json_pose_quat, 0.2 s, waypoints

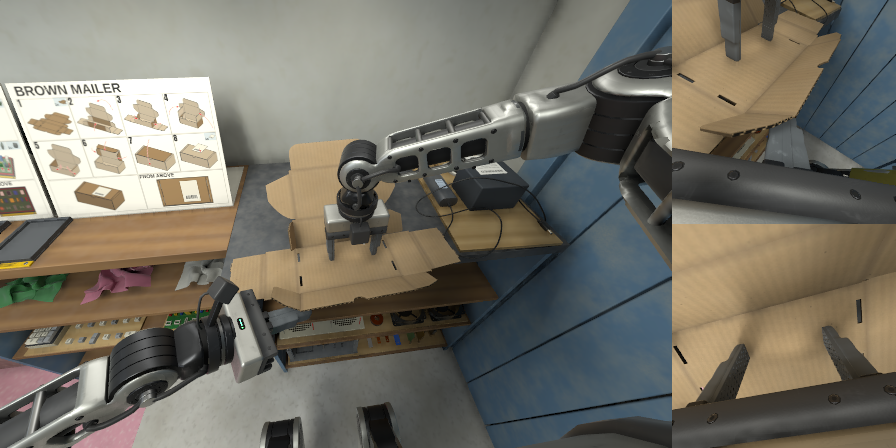R 417 -84 836, 1 0 -100, 3 -100 0, 80. L 294 25 841, 37 -82 -43, -91 -42 2, 0. Base. Camera 118 -10 1235, 69 -9 -72, -13 -99 0
{"right": {"position": [0.417, -0.084, 0.836], "rotation": [0.000, 1.000, 0.017, 0.005], "gripper": 0.080}, "left": {"position": [0.294, 0.025, 0.841], "rotation": [0.295, 0.715, -0.452, 0.445], "gripper": 0.000}, "base": [0.000, 0.000, 0.000]}

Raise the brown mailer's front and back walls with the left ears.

{"right": {"position": [0.416, -0.086, 0.824], "rotation": [-0.001, 1.000, 0.022, 0.001]}, "left": {"position": [0.317, 0.026, 0.864], "rotation": [0.331, 0.729, -0.423, 0.423]}}
